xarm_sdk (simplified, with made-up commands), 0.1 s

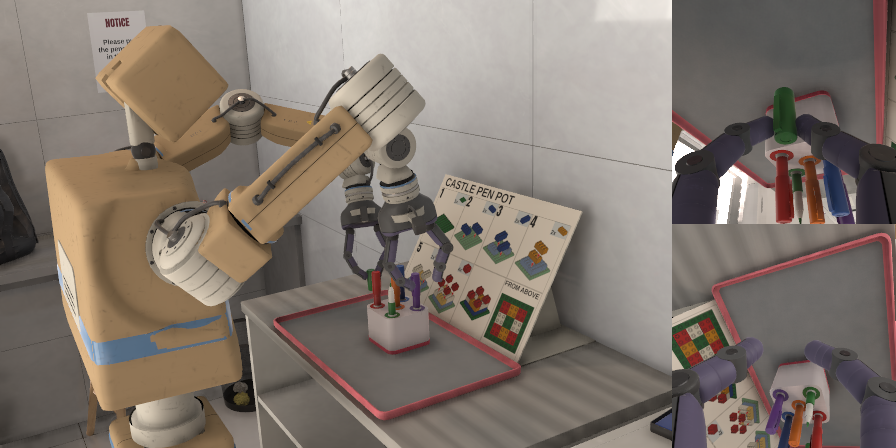R 412 -189 1007, 22 0 -98, -92 32 -21, 29, tips 0 -23 146, 0 23 146. L 477 122 913, -11 -39 -91, 95 -32 2, 11, tips 0 15 146, 0 -13 146. Base. Camera -198 -1173 1439, 41 87 -27, 89 -44 -7
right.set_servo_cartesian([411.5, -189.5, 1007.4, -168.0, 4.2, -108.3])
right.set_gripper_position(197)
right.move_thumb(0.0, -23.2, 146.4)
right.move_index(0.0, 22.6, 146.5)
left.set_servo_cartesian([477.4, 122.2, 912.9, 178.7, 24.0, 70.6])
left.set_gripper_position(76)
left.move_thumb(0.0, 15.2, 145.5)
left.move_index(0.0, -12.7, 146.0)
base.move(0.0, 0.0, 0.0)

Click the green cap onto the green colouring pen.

right.set_servo_cartesian([411.7, -189.5, 1007.3, -168.0, 4.2, -108.3])
right.move_index(0.0, 22.3, 147.0)
left.set_servo_cartesian([471.1, 103.3, 956.6, 177.7, 23.6, 71.2])
left.set_gripper_position(0)
left.move_thumb(0.0, 6.9, 142.6)
left.move_index(0.0, -0.8, 141.3)
base.move(0.0, 0.1, 0.0)
